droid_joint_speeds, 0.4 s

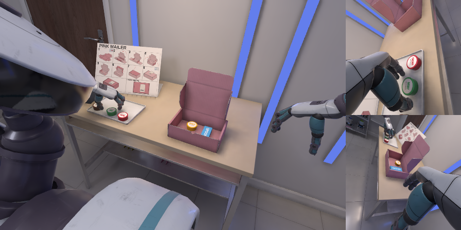R joints 81 71 -28 99 103 -83 -35, 677 -442 1007, -1 0 -100, 53 85 0, 110, tips 21 -8 153, 30 123 154, 6 123 155. L joints 92 72 -63 106 83 -49 -33, 747 390 849, 26 18 -95, -55 84 1, 71, tips 22 -13 153, 30 -104 155, 5 -104 154. Torso joints 352. Base. Camera 43 -249 1445, 76 30 -58, 39 -92 4

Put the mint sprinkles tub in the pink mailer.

[0.00, -0.01, 0.00, 0.00, 0.00, 0.00, 0.00, 0.08, 0.000, 0.000, 0.000, 0.000, 0.000, 0.000, 0.000, 0.000, 0.000, -0.07, -0.02, -0.02, -0.03, -0.04, 0.07, -0.02, 0.40, 0.000, 0.000, 0.000, 0.000, 0.000, 0.000, 0.000, 0.000, 0.000, 0.000, 0.000, 0.000, 0.000]
